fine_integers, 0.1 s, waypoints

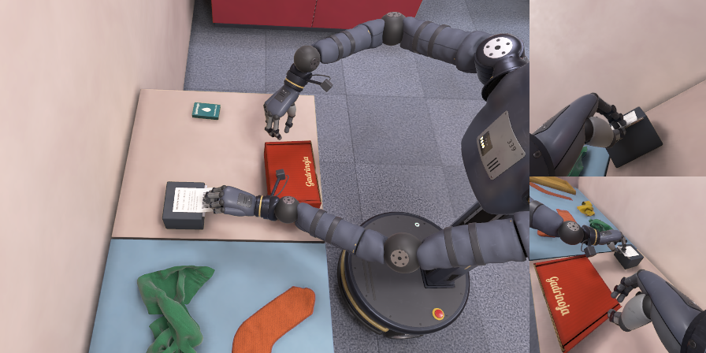R 591 -208 138, -9 23 -97, 81 58 7, 20, tips 15 29 124, 24 64 125, 6 64 125, -10 40 66, -22 39 60. L 797 -11 86, 72 -21 -66, -67 3 -74, 0, tips 15 -39 124, 24 -53 126, 7 -55 125, -10 -40 60, -21 -39 55. Base. Camera 724 520 1134, -7 -50 -86, -100 3 6
59130,-20801,13791,-13328,-26267,-2533,1985,1513,2904,12412,2373,6393,12537,627,6385,12503,-982,4015,6644,-2160,3871,5998,79722,-1109,8566,-16697,18831,-9620,0,1500,-3915,12432,2383,-5294,12559,660,-5509,12525,-953,-4011,6037,-2050,-3947,5463,0,0,0

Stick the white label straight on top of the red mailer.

59119,-20796,13839,-13360,-26275,-2510,2011,1515,2807,12458,2374,6412,12541,621,6432,12557,-989,4020,6592,-2140,3873,6007,79765,-1070,8367,-16722,18869,-9572,0,1597,-4587,12250,2257,-4769,12371,646,-5109,12373,-954,-4109,5869,-2052,-4017,5289,-2,0,1
